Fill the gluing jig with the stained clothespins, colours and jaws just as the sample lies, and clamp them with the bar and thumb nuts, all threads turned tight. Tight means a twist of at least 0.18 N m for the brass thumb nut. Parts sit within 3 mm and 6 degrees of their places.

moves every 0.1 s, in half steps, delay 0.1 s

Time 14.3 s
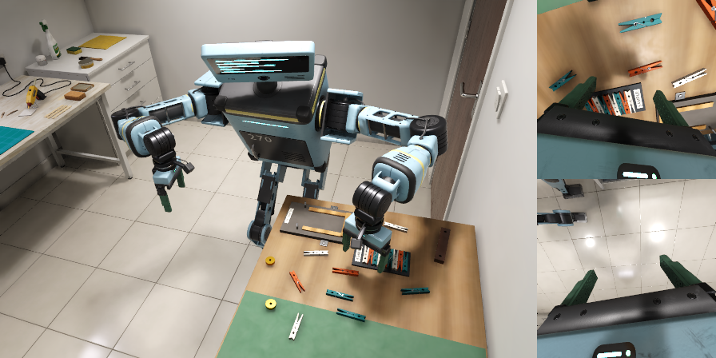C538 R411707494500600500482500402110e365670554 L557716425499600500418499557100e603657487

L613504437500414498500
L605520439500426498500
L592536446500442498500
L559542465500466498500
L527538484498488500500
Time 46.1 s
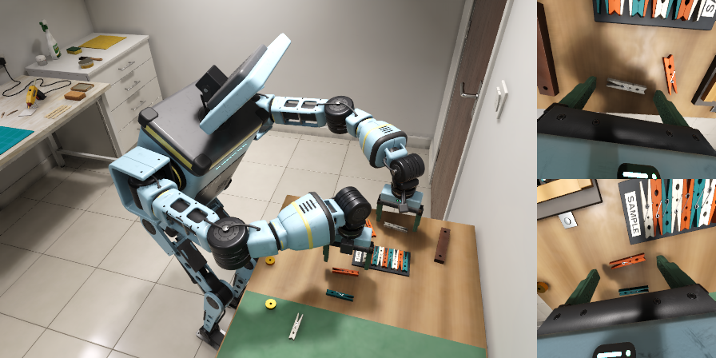C538 R540723429499600501597501476100e465675410 L585726471501600500411500546100e548665538

R501520496
R500506500
R500500500500498500500
hold
R500500500500500500500
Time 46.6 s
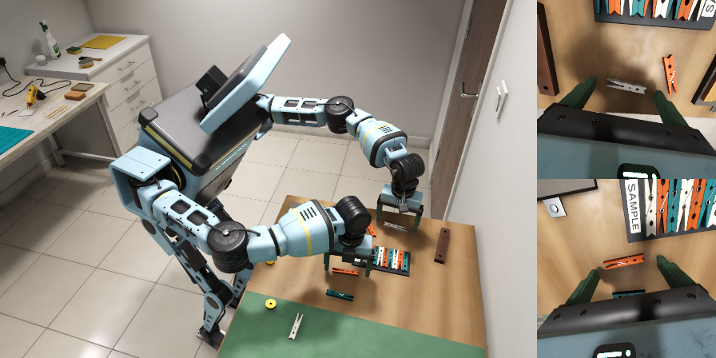C538 R540726428500600501597500478100e465676410 L585726471501600500411500546100e548665538

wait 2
R497504505498502501486 L498504501501500502486
R495506510498502499500 L498510501
R496510507 L498514501
R499512502 L500514500
R500512500 L500510500
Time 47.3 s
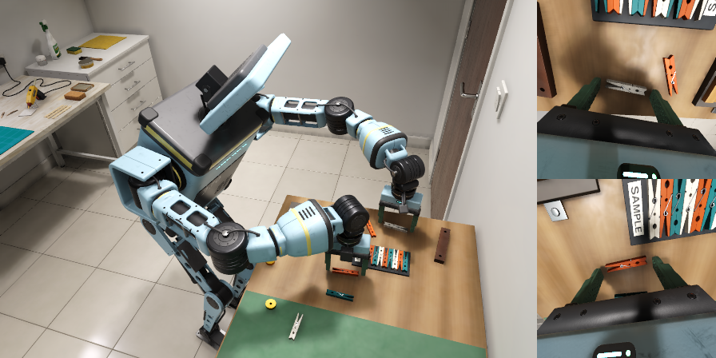C538 R539727430500600499597499477086e465677409 L585728471500600500411500546086e548666538

R500508500 L500508500
hold
hold
R500500500500500500482 L500500500498502501482
hold
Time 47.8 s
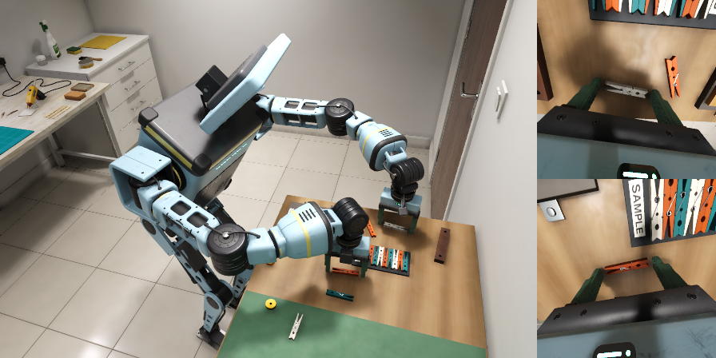C538 R539729430500600499597500477086e465678409 L585730471500600500411500547085e548667538

L500500500500500500500
hold
hold
R500500500500500500494 L500500500500500500494
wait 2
R500486500500502500500
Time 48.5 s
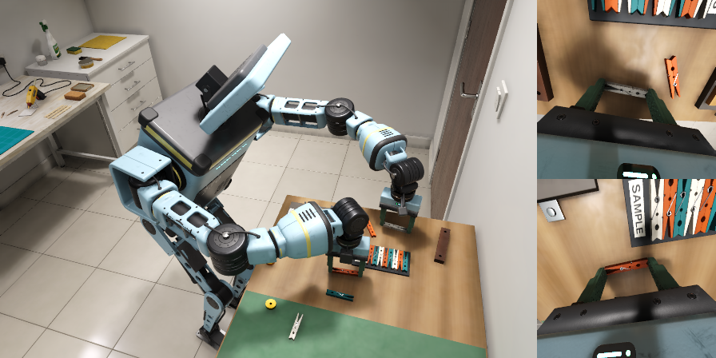C538 R539729430500600499597500477072e465678409 L585730471500600500412500547072e548667538

R499468504500508500500
R495448524500528500500
R490442546500552500500
R486454566500572500500 L501500502
R483476578500582500500
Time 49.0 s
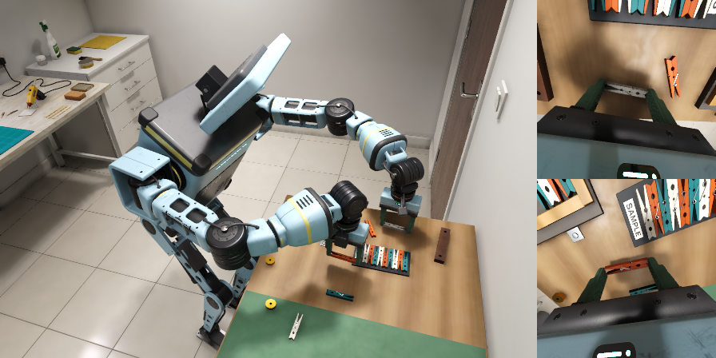C538 R538718437501600499587499450072e465673410 L585730471500600500412500547072e548667538

R482490584501586502500
R482496584502588501500
R481500585500588500500 L500496500500504500500
R480502583500586500500e517494522 L500488500500520500500
R481502585500586500500e520494527 L500478500500536500500
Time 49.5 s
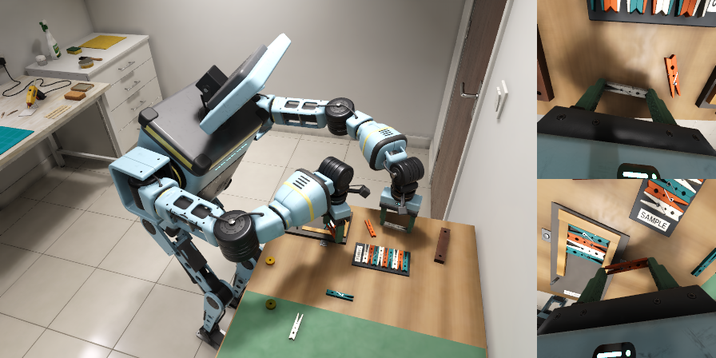C538 R532716462500600499516499401072e470672416 L585729471500600500415500553072e548666539

R481508585500578500500 L500460500500556500500
R481520585500564500500 L500442500500572500500e495468497
R487526562500540500500 L500442500499558498500
R493528533500516500500 L499460498500530500500
R498520513502504501500 L500482500
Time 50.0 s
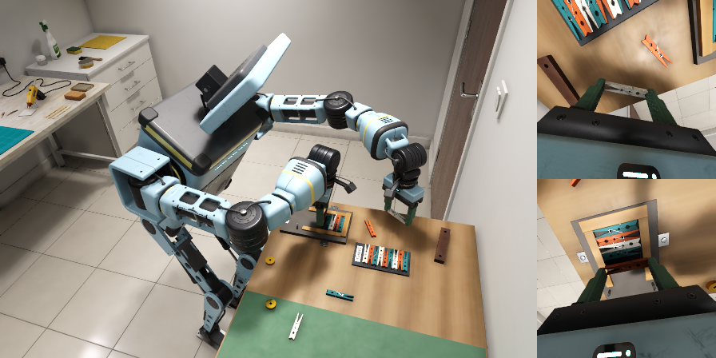C538 R528721479500600499469499405072e475674424 L585716471500600500448500586072e547660538

L499494498500502500500
L500500500
hold
hold
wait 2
R499506498499500498500
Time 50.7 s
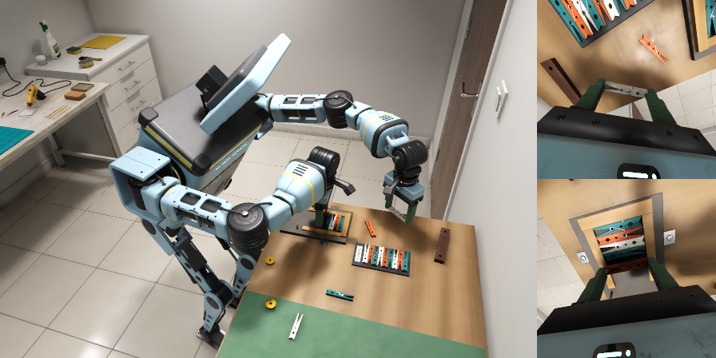C538 R528722480500600500469500405072e475675424 L585716471500600500449500586072e547660538

R499510498
R499512498
R499510498
R500510500
R502510499
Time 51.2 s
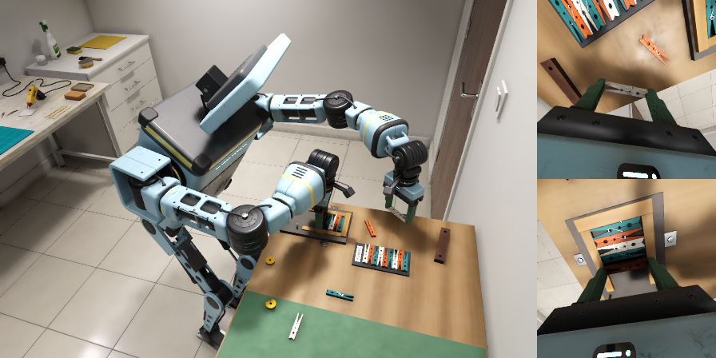C538 R528725479501600500469500405072e475676423 L585716471500600500449500586072e547660538

R506506498
R510504497
R508504498
R502504499
hold
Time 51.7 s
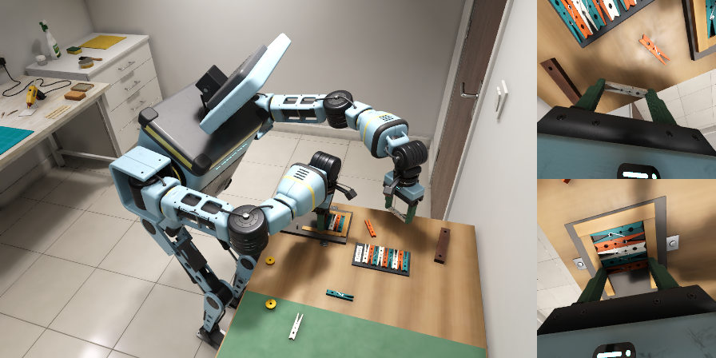C538 R529726479500600500469500405072e475677424 L585716471500600500449500586072e547660538

R502502499500500500510
R502502499500500500508
hold
hold
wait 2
R499486498500502500500
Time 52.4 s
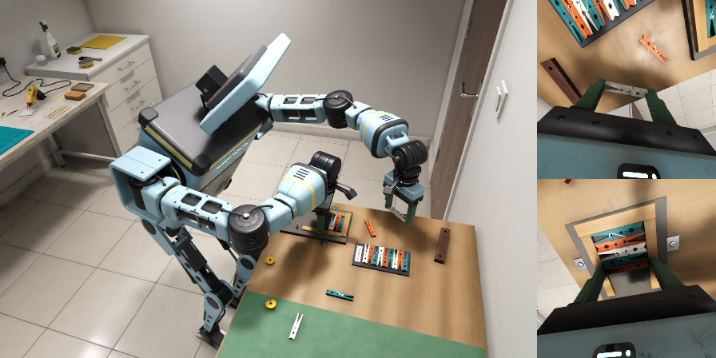C538 R529726479500600500469500405080e476677424 L585716471500600500449500586072e547660538

R500470492500506500500
R502456464500524500500
R503454430500544500520
R506466405502562499500
R505486393500574500500 L500498500
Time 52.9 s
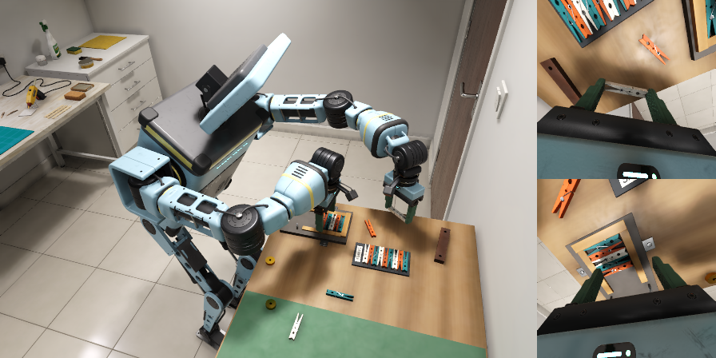C538 R530716466501600500442500419100e471672417 L585716471500600500449500586072e547660538

R505496388500580500500 L496488501
R505498388500580500500 L486480502
R505500393500576500500 L454484507500504500500
R504500399500570500500 L423494514501508502500
R506502398500572500500 L403500517501524502500
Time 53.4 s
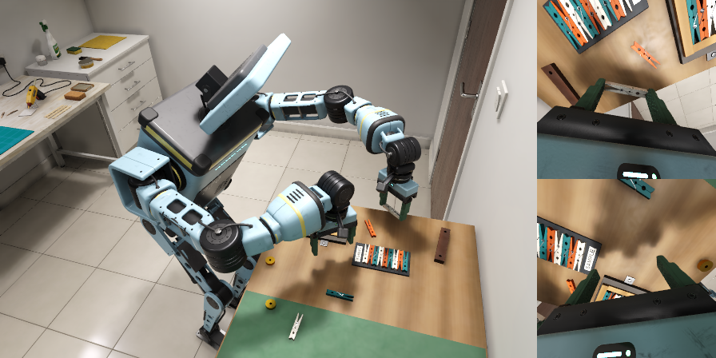C538 R531716436501600500402501478100e461672406 L576713472500600500452500587072e549656545

R507504394498576501500 L391500519500544500500
R504520397498568501500 L385500520500560500500
R503538408500554500500 L383500521501568502500
R503546437500534500500 L383502521501572502500e501488518
R502540470500514500500 L385504519501570502500e498486507
